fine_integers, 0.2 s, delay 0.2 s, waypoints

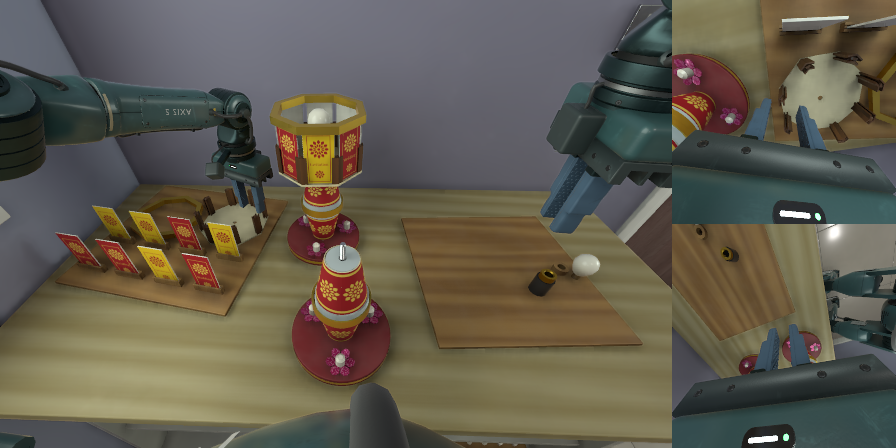R 381 -209 282, 0 -1 -100, -100 3 0, 15. L 597 252 95, 0 0 -100, 35 94 0, 36. Base. Head 6 41. Camera 113 9 482, 75 8 -66, 11 -99 0
38070,-20902,28240,21882,-22468,47,1545,59674,25186,9458,-5602,-30890,-11,3620,0,0,0,1103,7215

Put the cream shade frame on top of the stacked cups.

38064,-20896,28239,21870,-22445,66,1504,59644,25104,8224,-5670,-30874,-13,1820,4,20,-5,1089,7215
